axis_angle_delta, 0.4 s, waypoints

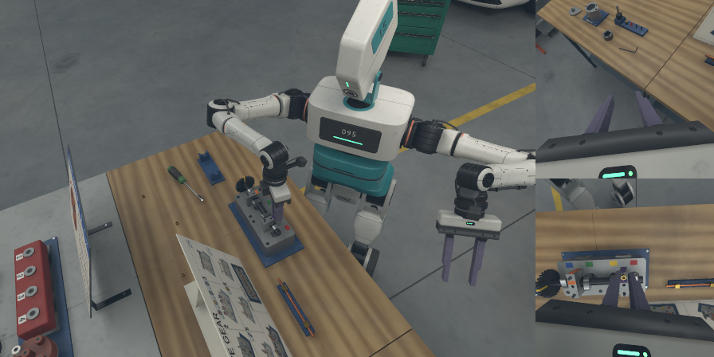R 450 -122 130, 0 0 -100, 72 69 0, 18. L 485 399 192, 54 19 -82, 21 -97 -10, 50. Base. Camera 1046 186 1025, -59 -33 -73, -44 90 -5

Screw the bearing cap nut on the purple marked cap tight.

right position: 0.0 0.0 0.0; rotation: 0.00 0.00 1.00 49.0
left position: 0.0 0.0 0.0
base: 0.0 0.0 0.0
